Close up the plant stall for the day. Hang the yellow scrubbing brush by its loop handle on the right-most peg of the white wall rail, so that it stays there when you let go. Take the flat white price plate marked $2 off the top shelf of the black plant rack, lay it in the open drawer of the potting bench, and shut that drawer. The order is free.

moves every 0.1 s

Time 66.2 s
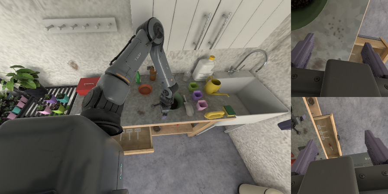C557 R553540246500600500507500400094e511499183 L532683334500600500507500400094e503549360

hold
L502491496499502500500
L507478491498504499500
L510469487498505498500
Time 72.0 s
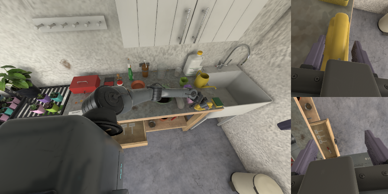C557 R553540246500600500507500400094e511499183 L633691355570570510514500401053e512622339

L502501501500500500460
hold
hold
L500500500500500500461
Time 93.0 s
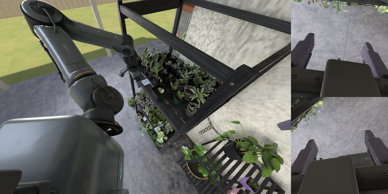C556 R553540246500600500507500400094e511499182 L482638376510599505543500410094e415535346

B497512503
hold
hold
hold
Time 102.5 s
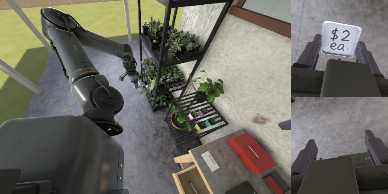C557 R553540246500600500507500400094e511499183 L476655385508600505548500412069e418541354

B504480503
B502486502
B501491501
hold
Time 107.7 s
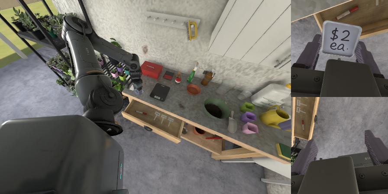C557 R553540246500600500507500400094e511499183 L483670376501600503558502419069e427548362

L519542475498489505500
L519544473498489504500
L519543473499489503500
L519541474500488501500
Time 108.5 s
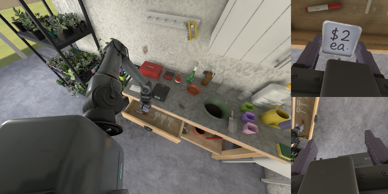C557 R553540246500600500507500400094e511499183 L499707354500600504584502445069e458575374

L512541481504490495500
L510542486503493496500
L506544492502495498500
L503546495501497498500e526532491
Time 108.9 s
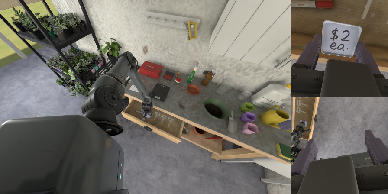C557 R553540246500600500507500400094e511499183 L502726348503600508589501455069e470590372

L501547498500499499500
L501545500
L499543500
L499539500
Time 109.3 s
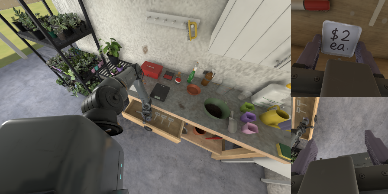C557 R553540246500600500507500400094e511499183 L502746348504600508589500455069e479605366

L500531500
L500523500
L500518501
L500514500500500500517
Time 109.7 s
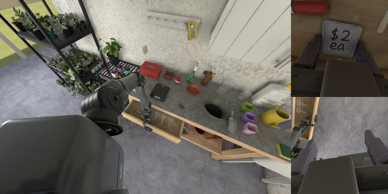C557 R553540246500600500507500400094e511499183 L503757348504600508589500455069e482614361

L500509500e497509496
L500504500
hold
hold
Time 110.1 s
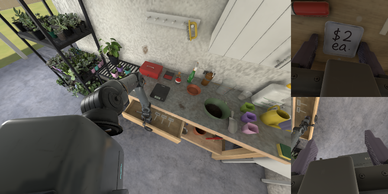C556 R553540246500600500507500400094e511499183 L502757348504600507589500455085e482616360

hold
hold
hold
hold
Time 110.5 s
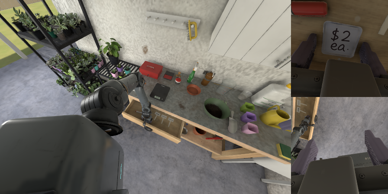C556 R553540246500600500507500400094e511499183 L502757348504600507589500455085e481616360

hold
hold
hold
L500488499
L500471499
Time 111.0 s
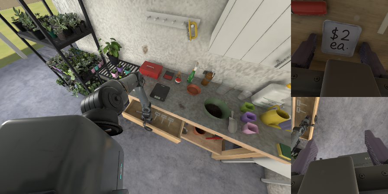C557 R553540246500600500507500400094e511499183 L503755347504600507589500455086e481614361

L500462502
L501462501501500500500
L500462498
L500462499
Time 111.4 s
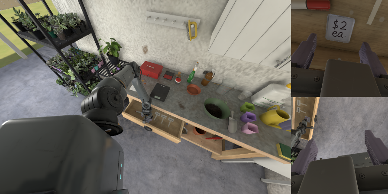C557 R553540246500600500507500400094e511499183 L503738348504600508589500455086e475601368

L500462501
L500466500
L501479499
L500493499
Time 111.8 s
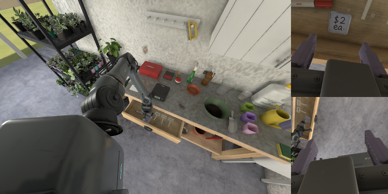C557 R553540246500600500507500400094e511499183 L503725348504600509589500455086e470591372

hold
hold
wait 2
L500501501
hold
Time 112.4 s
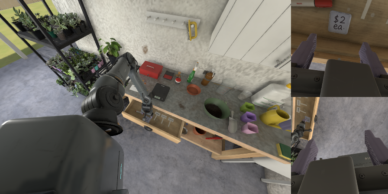C557 R553540246500600500507500400094e511499183 L503725348504600508589500455086e470591372

hold
hold
L489500486508502498460
L478500473515504496460e505513496
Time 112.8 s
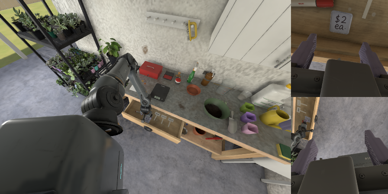C556 R553540246500600500507500400094e511499183 L499725344506598516588502453086e470592371

L473500465517505496460e510519494
L476498468517505495500
L476498470517505495460
L475499470517504496460
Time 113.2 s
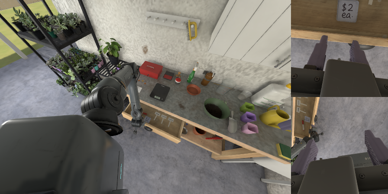C557 R553540246500600500507500400094e511499183 L488724330515591540585509448046e474603367

L477500473517503497460
L480503478517504497460
L484508485517504498460
L486514489518504499471
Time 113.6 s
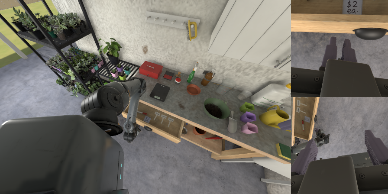C557 R553540246500600500507500400094e511499183 L480727321521577560582519447007e485622355

L486521496519503500500
L489526501519503500500
L492529507518503501500
L494532510518502502500
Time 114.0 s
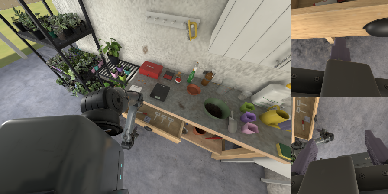C557 R553540246500600500507500400094e511499183 L475739323524557579580535451000e481639339

L496532512517502502500
L497529513515502502500
L501521517512501502500
L505514521508501501500
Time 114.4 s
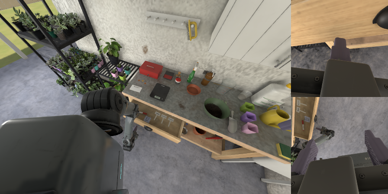C557 R553540246500600500507500400094e511499183 L475750329525539589578547458000e473649324

L511507526
L513502528501500500500
L516500533
L519500538
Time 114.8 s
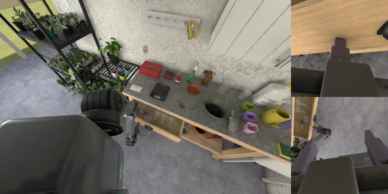C557 R553540246500600500507500400094e511499184 L479752338525538589577548458000e474648326

L526499552
L529498559
L528498556
L526498552
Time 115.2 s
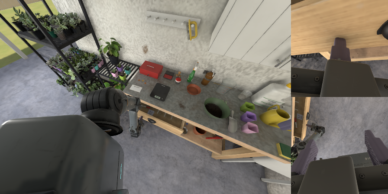C557 R553540246500600500507500400094e511499184 L489752357525538589577548458000e477644333

L525498550
L526498552
L526497553
L526497552
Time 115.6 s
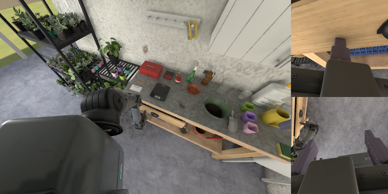C557 R553540246500600500507500400094e511499184 L497752374525538589577548458000e478642337

L523496547
L520496540
L517496533
L515496529
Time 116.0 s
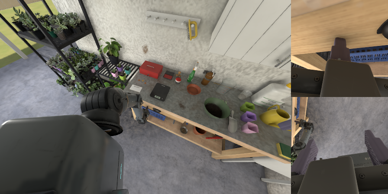C557 R553540246500600500507500400094e511499184 L504752386525538589577548458000e479641337

L514496527
L513496526
L511496521
hold
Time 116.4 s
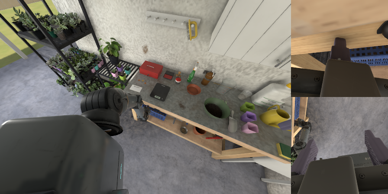C557 R553540246500600500507500400094e511499183 L506752392525538589577548458000e479642336

hold
L499495498
L493493486501500499540e502493510
L486495472500500500540e502492510
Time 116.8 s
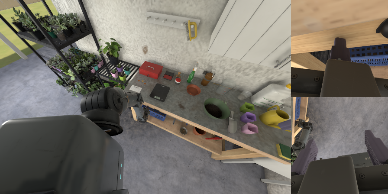C556 R553540246500600500507500400094e511499183 L504750388525537590578547459000e480640338

L483497464499500500540
L481495462500500500540
L480493460500500500540
L480493460500500500540
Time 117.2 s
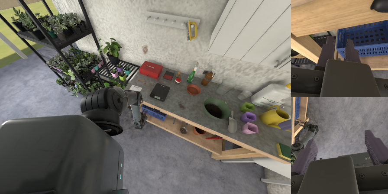C557 R553540246500600500507500400094e511499183 L495748370525538589578547458032e479638341

L482494465501500500540
L489497478501500500540
L497499493500500500540
hold
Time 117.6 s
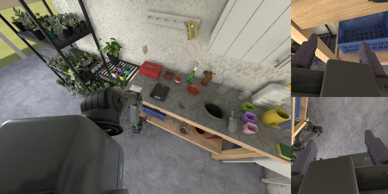C557 R553540246500600500507500400094e511499183 L492746363525537589578547458090e478639340

hold
hold
hold
L500500500
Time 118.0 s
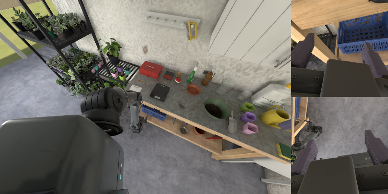C557 R553540246500600500507500400094e511499183 L492746363525537589578547459094e478639340

hold
hold
hold
hold
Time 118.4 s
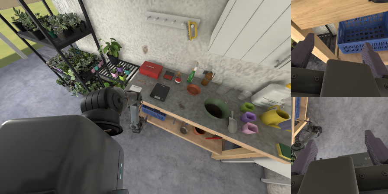C557 R553540246500600500507500400094e511499183 L492746363525537589578547459094e478639340

hold
hold
hold
hold
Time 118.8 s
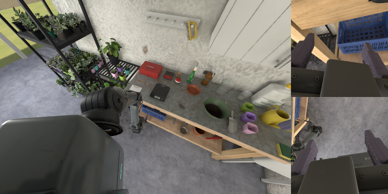C557 R553540246500600500507500400094e511499183 L492746363525537589578547459094e478639340

done
